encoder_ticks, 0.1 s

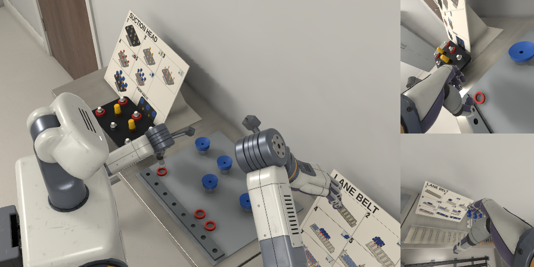R joints 100 34 -58 110 -106 112 -113, 500 -117 519, 0 0 -100, 100 0 0, 96, tips 15 -12 123, 21 106 124, 4 106 125, -13 107 122, -28 104 102. L joints -17 24 21 117 -9 -102 79, 311 521 56, 0 0 -100, 9 -100 0, 27, tips 16 -18 106, 16 -76 107, 6 -43 74, -10 -40 66, -21 -39 60. Torso joints 841. Base. Camera 122 -775 1445, 18 69 -70, 96 -28 -3
3190,2430,1390,3295,837,3324,757,96,15,-12,123,21,106,124,4,106,125,-13,107,122,-28,104,102,1853,2324,2289,3381,1949,883,2947,27,16,-18,106,16,-76,107,6,-43,74,-10,-40,66,-21,-39,60,841,0,0,2048

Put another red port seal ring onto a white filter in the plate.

3191,2429,1390,3296,837,3325,759,96,15,-12,123,21,106,124,4,106,125,-13,107,122,-28,104,102,1869,2291,2259,3348,1904,885,2995,27,16,-17,106,17,-76,107,6,-44,74,-10,-40,66,-21,-39,60,841,0,0,2048
